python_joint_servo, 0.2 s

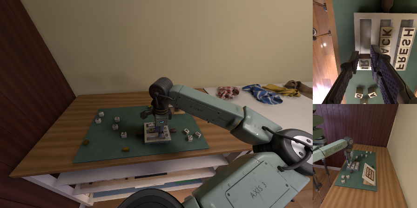R joints 78 100 -70 130 -69 98 -35, 559 -64 82, 0 0 -100, 100 1 0, 23. Torso joints 592. Base. Camera 241 -10 514, 78 -9 -62, -11 -99 0
arm.servo_j([1.363, 1.748, -1.227, 2.275, -1.208, 1.708, -0.608])
arm.gripper.move(0.023)
torso.move(0.592)
base.move(0.000, 0.000, 0.000)

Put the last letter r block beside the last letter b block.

arm.servo_j([1.367, 1.731, -1.259, 2.291, -1.242, 1.690, -0.606])
arm.gripper.move(0.000)
